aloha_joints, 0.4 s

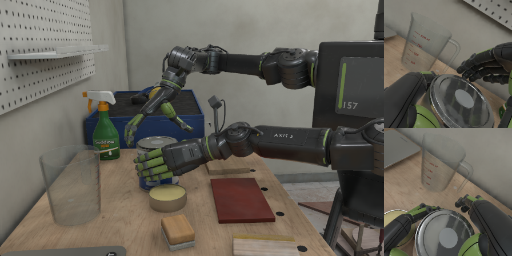R joints 56 94 -51 120 75 -67 68, 416 -409 123, 3 30 -95, 84 -52 -13, 96, tips 15 -33 110, 21 126 110, 4 127 112, -12 127 107, -30 122 87. L joints 69 -22 -93 61 14 -28 136, 421 -409 80, -16 -89 -42, -98 18 1, 96, tips 15 22 117, 21 -115 118, 4 -115 120, -13 -116 116, -28 -113 95. Torso joints 411. Camera 941 160 370, -72 -64 -27, -66 75 -1
[1.197, -0.388, -1.625, 1.071, 0.247, -0.490, 2.372, 1.00, 0.015, 0.022, 0.117, 0.021, -0.115, 0.118, 0.004, -0.115, 0.120, -0.013, -0.116, 0.116, -0.028, -0.113, 0.095, 0.982, 1.636, -0.892, 2.095, 1.302, -1.173, 1.193, 1.00, 0.015, -0.033, 0.110, 0.021, 0.126, 0.110, 0.004, 0.127, 0.112, -0.012, 0.127, 0.107, -0.030, 0.122, 0.087, 0.411]

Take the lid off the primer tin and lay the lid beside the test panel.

[1.197, -0.389, -1.625, 1.072, 0.246, -0.491, 2.372, 0.95, 0.015, 0.003, 0.125, 0.021, -0.113, 0.120, 0.004, -0.111, 0.123, -0.013, -0.099, 0.122, -0.027, -0.097, 0.106, 0.982, 1.639, -0.893, 2.096, 1.304, -1.171, 1.192, 1.00, 0.015, -0.033, 0.110, 0.021, 0.126, 0.110, 0.004, 0.127, 0.112, -0.012, 0.127, 0.107, -0.030, 0.122, 0.086, 0.410]
